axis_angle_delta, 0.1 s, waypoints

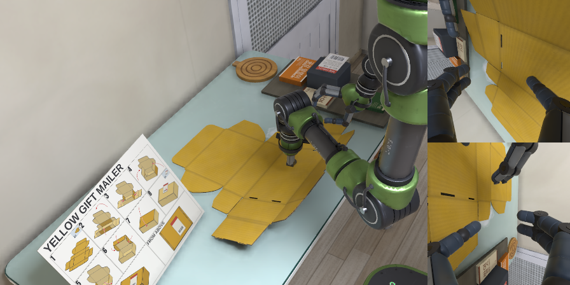R 440 -176 157, 81 29 -50, 51 6 86, 53, tips 0 -36 135, 12 35 136, -12 35 136. L 455 -60 119, 21 -65 -73, -9 73 -67, 91, tips 0 54 145, 12 -53 147, -12 -53 147. Base. Camera -85 919 1114, 50 -57 -65, -82 -56 -14

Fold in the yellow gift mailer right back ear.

right position: 5.8 -1.5 -1.1; rotation: -0.25 -0.48 0.84 22.0; gripper: 5.0; thumb: 0.0 0.3 -0.1; index: 0.0 -0.2 -0.1; middle: 0.0 -0.2 -0.1
left position: -3.0 0.1 -3.1; rotation: 0.01 -1.00 -0.03 15.4; gripper: 9.1; thumb: 0.0 0.0 0.0; index: 0.0 -0.1 -0.1; middle: 0.0 -0.1 -0.1
base: 0.0 0.0 0.0
